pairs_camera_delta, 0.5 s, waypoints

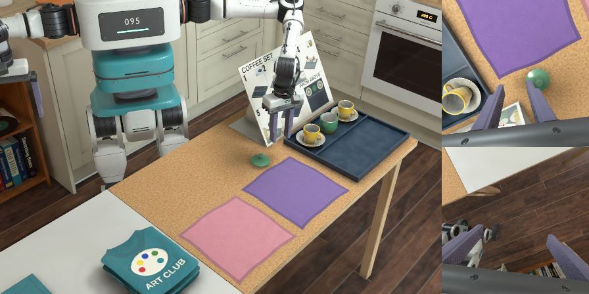R -592 -92 1530, -1 79 61, -96 16 -22, 128. L 198 -37 1775, 0 79 61, -89 28 -36, 44. Base. Camera 1931, 1 -80 -61

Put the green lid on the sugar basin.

R: position x=+0 y=+0 z=+0 rotation rx=-0.1 ry=+0.0 rz=-0.1 | L: position x=-62 y=+32 z=+15 rotation rx=-0.2 ry=-0.2 rz=+0.3 | base forward=+0 left=+0 turn_left=+0.0
